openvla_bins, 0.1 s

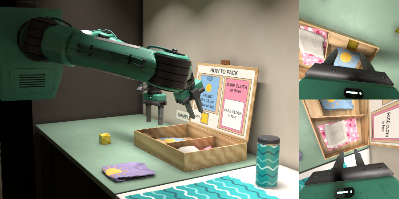R 182 51 1481, 34 83 44, 78 -51 37, 33. L 21 94 1684, 0 99 12, -60 -10 79, 72. Base. Camera 493, 0 -99 -15

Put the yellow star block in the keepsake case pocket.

128 128 128 130 130 127 70 125 129 129 130 135 129 168 128 128 128
